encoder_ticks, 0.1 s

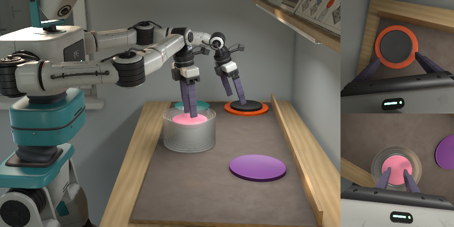R joints 91 -5 -81 65 -97 94 -136, 505 88 130, 10 5 -99, 43 -90 0, 46. L joints 95 41 -106 47 -88 66 -151, 675 464 73, 32 13 -94, 38 -92 0, 128. Torso joints 387. Base. Camera 597 -1339 603, -11 94 -32, 99 11 -2
3086,1994,1132,2788,940,3120,496,46,3127,2520,842,2577,1048,2794,328,128,387,0,0,2048

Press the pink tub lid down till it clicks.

3076,1990,1126,2775,940,3114,487,46,3127,2520,843,2578,1048,2794,328,128,387,0,0,2048
